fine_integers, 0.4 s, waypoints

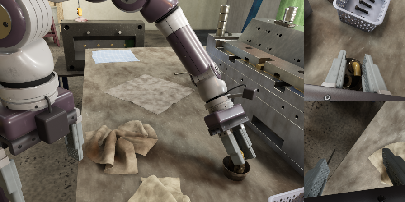R 414 16 936, 0 0 -100, 0 100 0, 94. L 651 361 828, 65 -31 -70, -43 -90 -1, 30. Camera 675 -127 1198, -45 76 -47, 85 52 4
41374,1580,93603,3,-31403,29,9400,65099,36051,82829,26798,-6149,11376,2993

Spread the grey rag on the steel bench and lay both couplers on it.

41364,1578,93598,0,-31405,17,9400,65262,36036,82610,26815,-6110,11457,2993
